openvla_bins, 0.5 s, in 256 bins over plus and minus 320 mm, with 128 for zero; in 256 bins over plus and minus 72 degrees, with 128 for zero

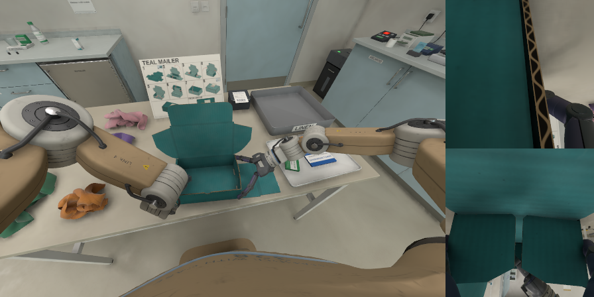R 49 112 589, -78 48 40, 14 76 -63, 126, tips 0 -87 138, 0 82 141. L -174 114 590, -10 -5 99, -99 7 -10, 19, tips 0 19 146, 0 -17 146. Base. Head -10 50. Camera 560, 0 -64 -77

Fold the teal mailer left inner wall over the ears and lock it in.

128 128 128 128 128 128 255 128 126 127 128 131 128 127 127 131 125 129 129 21 128 126 128 128 130 128 128 128 128 128 128
